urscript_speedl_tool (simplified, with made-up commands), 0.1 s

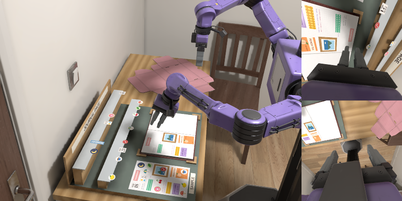R 234 634 1316, 0 100 0, 18 0 98, 94. L 37 806 1061, -37 93 6, -91 -37 16, 19. Base. Camera 919, 1 55 84, 100 -2 0

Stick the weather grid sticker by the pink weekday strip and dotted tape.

right: speedl(in_tool([0.000, 0.000, 0.000, 0.00, 0.00, 0.00]), a=5)
right: rq_move(0)
left: speedl(in_tool([0.042, 0.175, 0.088, -1.06, 0.00, -0.02]), a=5)
left: rq_move(202)
set_base([0.000, 0.000, 0.00])
